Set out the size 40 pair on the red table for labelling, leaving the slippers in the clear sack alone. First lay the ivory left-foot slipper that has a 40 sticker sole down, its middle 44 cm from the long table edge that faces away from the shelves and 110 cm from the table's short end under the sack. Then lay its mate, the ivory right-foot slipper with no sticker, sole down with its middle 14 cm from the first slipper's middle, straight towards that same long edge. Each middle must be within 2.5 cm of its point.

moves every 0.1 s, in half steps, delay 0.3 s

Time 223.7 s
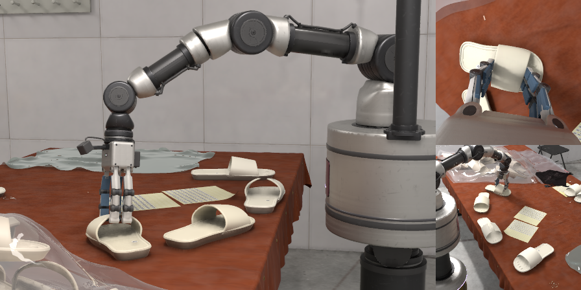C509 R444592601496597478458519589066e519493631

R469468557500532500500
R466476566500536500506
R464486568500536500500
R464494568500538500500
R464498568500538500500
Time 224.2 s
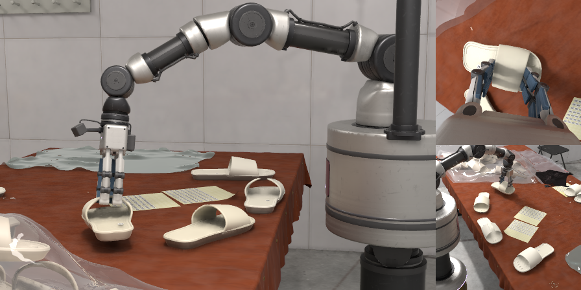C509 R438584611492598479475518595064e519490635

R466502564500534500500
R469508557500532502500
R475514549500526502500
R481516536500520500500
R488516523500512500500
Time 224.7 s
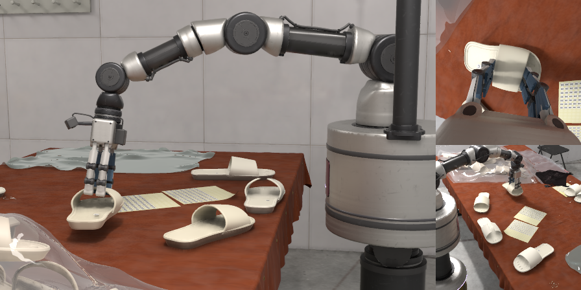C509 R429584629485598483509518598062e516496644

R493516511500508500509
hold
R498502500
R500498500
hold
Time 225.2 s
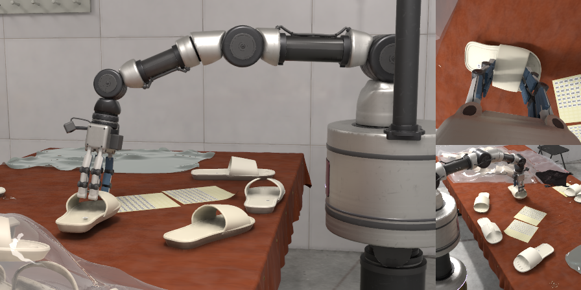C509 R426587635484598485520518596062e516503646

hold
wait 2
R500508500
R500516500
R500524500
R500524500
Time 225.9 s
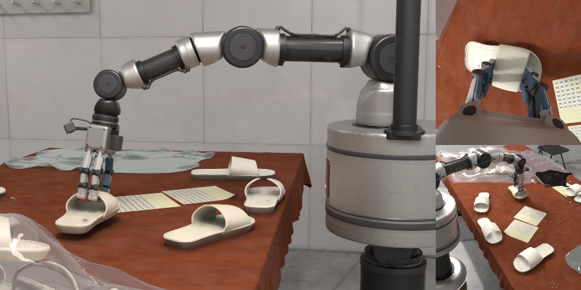C509 R426587635484598485520518596062e516502646

R500518500
R498510500500500502540
R500506500500500500540
R502504500500500500540
R500500500500500500540
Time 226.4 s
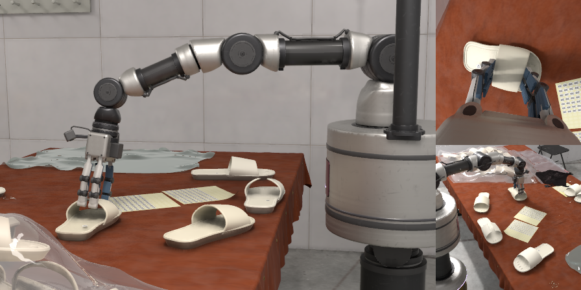C509 R426592635483597485519518596063e515506646

R500498500500500500534
R500500500
hold
hold
hold
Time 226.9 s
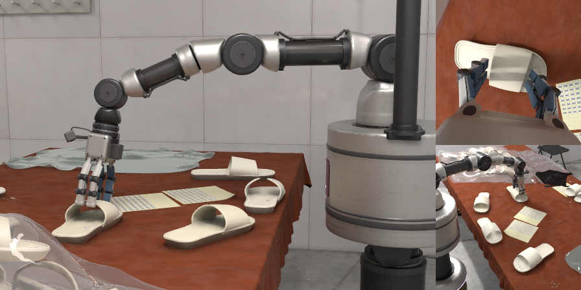C509 R426593635483597485519518596095e515507646

hold
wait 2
R506490497502498500500
R515480493502492500500
R534472481502482498500
R553472471504472496500
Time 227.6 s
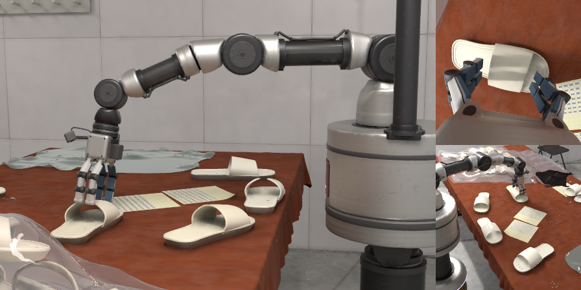C509 R426593635484597485519518596108e515507646

R571478461506464495500
R578482458508462495500
R582488456507460493500
R580490458507458493500
R582494456508458495500
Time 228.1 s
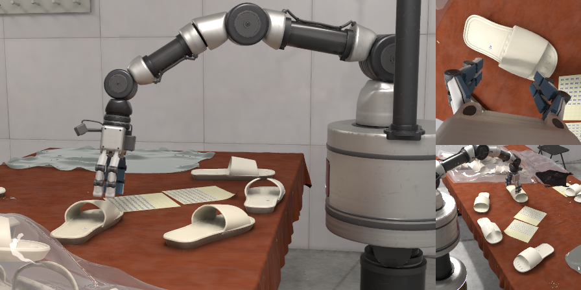C509 R438587628489598485499515599108e518489643

R580496458508460497500
R582498456508460495500
R580498456510458495500
R580500456510458497500
R578500458508460499500
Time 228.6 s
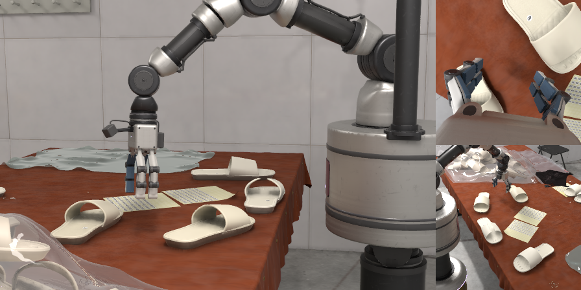C509 R458585617496599489465509593108e524473636

R577502461508460499500
R573502461508462499500
R563506466506468499500
R548506473504476500500
R533506483502482500500
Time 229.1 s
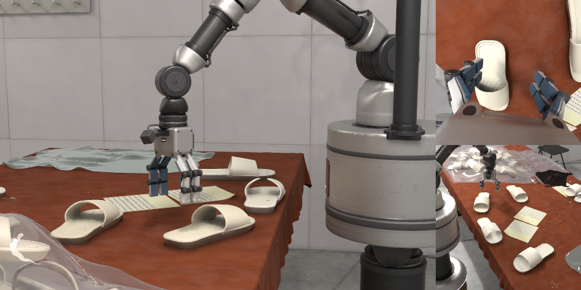C509 R480585606500600497432502573108e533461625

R521504488502488500500
hold
hold
hold
R500512500
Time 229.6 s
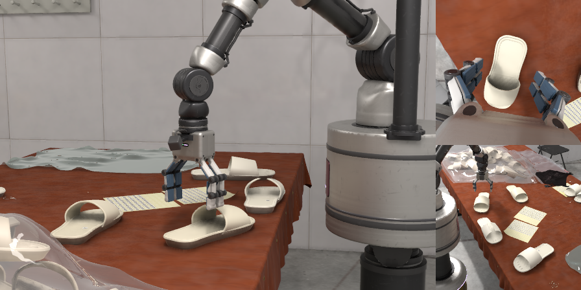C509 R487586601500600500422500563108e536459621

R502526500
R502546500
R502560498
R502566500
R500560500500500500460
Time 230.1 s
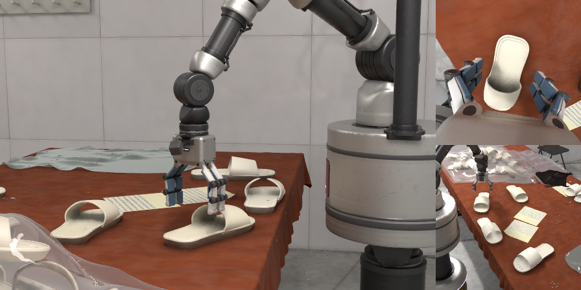C509 R488590601500600500422500563108e536461621

R500544500500500500460
R500528500500500500460
R498512498500500500460
R500504500500500500463
R500498500
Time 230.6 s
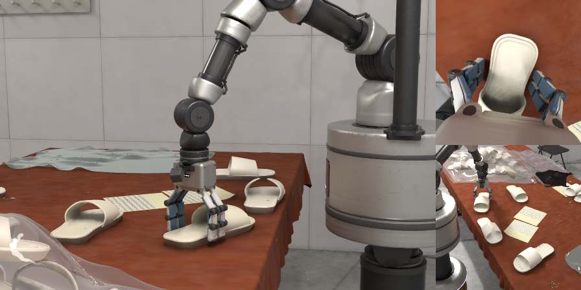C509 R488604601500600500422500563100e530471619

R500498500
hold
hold
hold
hold
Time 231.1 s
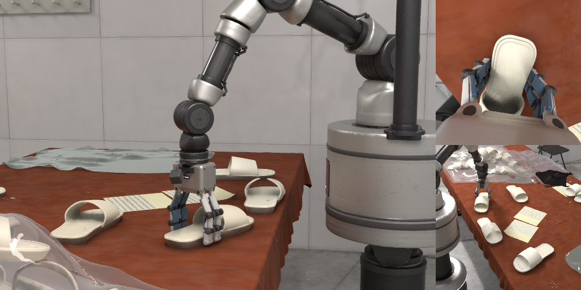C509 R488604601500600500422500563081e530472618

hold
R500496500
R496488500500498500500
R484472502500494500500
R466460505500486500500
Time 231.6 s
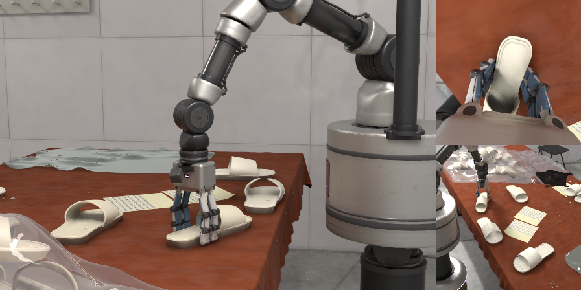C509 R488603601500600500422500563064e530471618

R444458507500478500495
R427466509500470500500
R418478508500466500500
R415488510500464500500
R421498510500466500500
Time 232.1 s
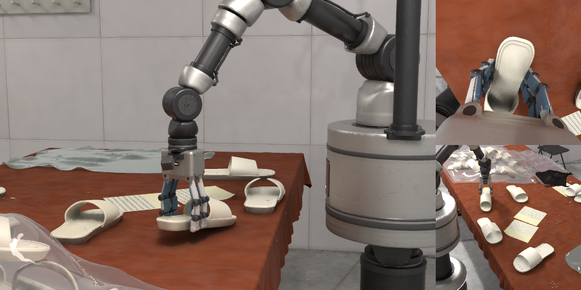C509 R480596602500600500415500553065e530469621

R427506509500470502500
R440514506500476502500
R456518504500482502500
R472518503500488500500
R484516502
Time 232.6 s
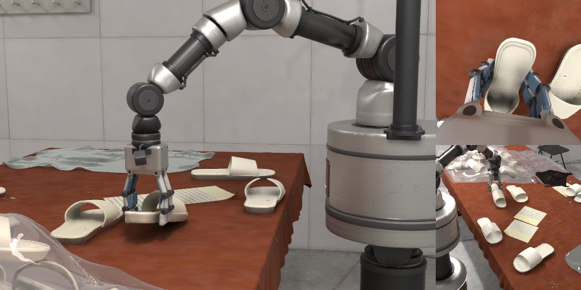C509 R460594604501600500404500527067e524481624

R494510501498498502500
hold
hold
hold
hold
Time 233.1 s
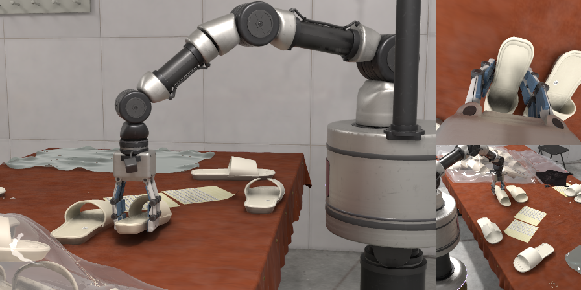C509 R455598605500600500402500520063e521489624

R500508500
R500516500
R500524500
R500524500
R500520500
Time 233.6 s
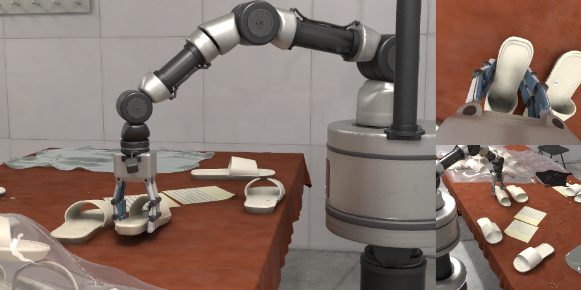C509 R455599605500600500402500520062e521490624

R500514500500500500540
R500508500500500500540
R500502500500500500540
R500498500498500500540
hold
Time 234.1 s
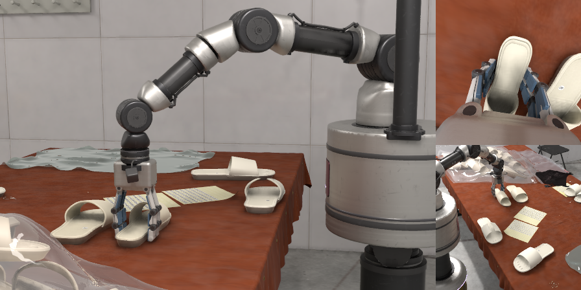C509 R455604605500600501402500520068e520494624

hold
hold
hold
hold
hold
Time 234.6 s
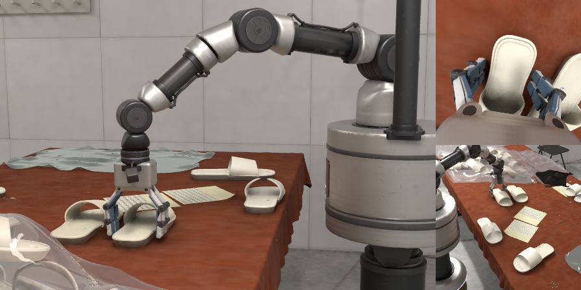C509 R455603605500600500402500520104e520493624

R500490500
R500474500
R500448500
R502426500
R508404501
R518396504
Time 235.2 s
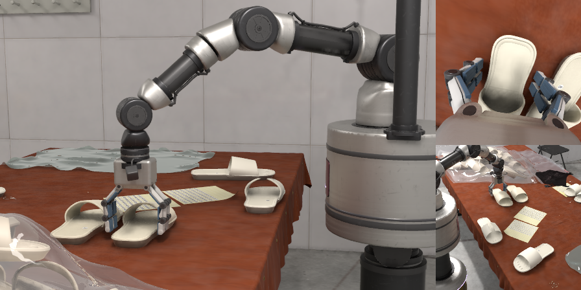C509 R455601605500600500402500520108e521492624

R529404507
R535426511
R533452509
R525472508
R515488505
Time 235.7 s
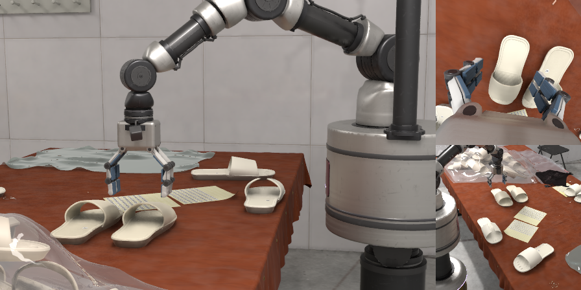C509 R458579606500600499402500520108e526473626

hold
hold
hold
hold
hold
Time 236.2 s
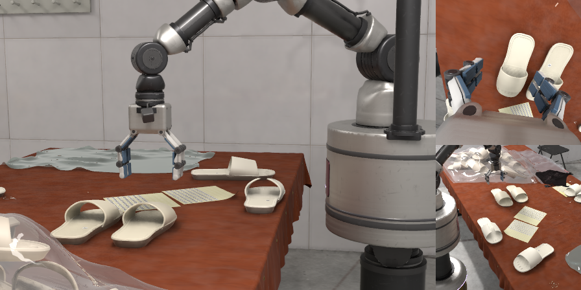C509 R464572607500600500402500520108e531465627

hold
hold
hold
hold
hold
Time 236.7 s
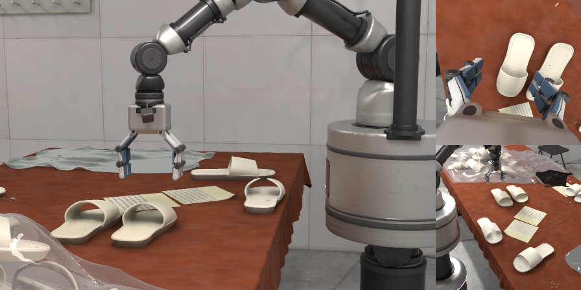C509 R463572607500600500402500520108e530465627

hold
hold
hold
hold
hold
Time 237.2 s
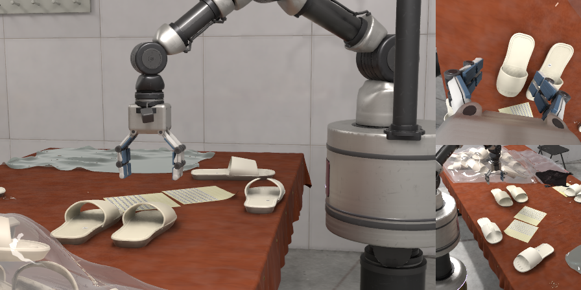C509 R463572607500600500402500520108e530465627

done
